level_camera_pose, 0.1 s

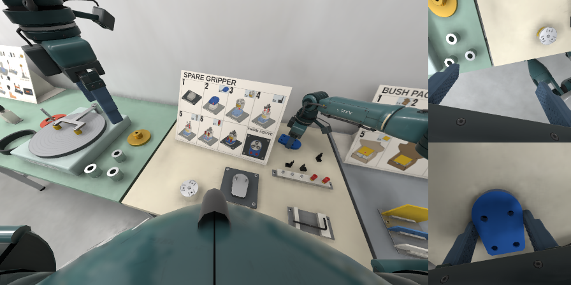R 353 484 444, 0 100 1, -61 0 -79, 63. L -239 173 262, -2 100 0, 76 1 -65, 110. Base. Head 0 48. Camera 1347, 0 74 67, 100 0 0
R588621361500600501439500421063 L440543316498600500576501435110 B500500500 E500500

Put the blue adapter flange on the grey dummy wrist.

R588620361500600501439500421049
